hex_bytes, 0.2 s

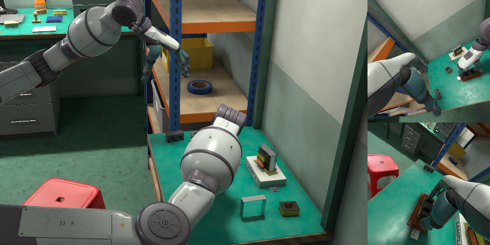R 93 794 1190, -1 100 0, -19 0 98, 51, tips 22 9 153, 21 106 155, 8 55 86. L -49 539 1340, 0 100 0, -94 0 -35, 119, tips 22 14 152, 30 -130 154, 6 -130 154. Camera 841, 1 47 88, 100 -2 0

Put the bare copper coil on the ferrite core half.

80280077E80080080090C8008008008008008008007F4834800800800800800800000800800800800800800800800800
